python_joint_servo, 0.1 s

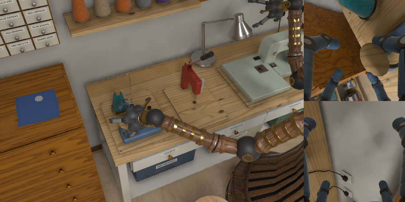R joints 28 4 28 139 3 -90 36, 424 -702 330, 50 -61 -61, -21 -77 60, 195, tips 0 -110 179, 109 0 179, 0 109 179, -109 0 179. L joints 21 30 -16 77 30 -60 36, 942 301 172, 73 -25 -64, -56 -75 -35, 96, tips 0 63 179, 54 0 177, 0 -53 177, -63 -3 179. Torso joints 449. Camera 456 1103 1358, 25 -61 -75, -93 -37 0
right.servo_j([0.486, 0.062, 0.495, 2.433, 0.058, -1.577, 0.635])
right.gripper.move(0.195)
right.move_thumb(0.000, -0.110, 0.179)
right.move_index(0.109, 0.000, 0.179)
right.move_middle(0.000, 0.109, 0.179)
right.move_ring(-0.109, 0.000, 0.179)
left.servo_j([0.372, 0.530, -0.271, 1.339, 0.517, -1.047, 0.629])
left.gripper.move(0.096)
left.move_thumb(0.000, 0.063, 0.179)
left.move_index(0.054, 0.000, 0.177)
left.move_middle(0.000, -0.053, 0.177)
left.move_ring(-0.063, -0.003, 0.179)
torso.move(0.449)

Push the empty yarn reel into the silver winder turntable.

left.servo_j([0.374, 0.530, -0.274, 1.340, 0.503, -1.045, 0.623])
left.gripper.move(0.081)
left.move_thumb(0.000, 0.056, 0.178)
left.move_index(0.053, 0.000, 0.177)
left.move_ring(-0.053, 0.004, 0.177)
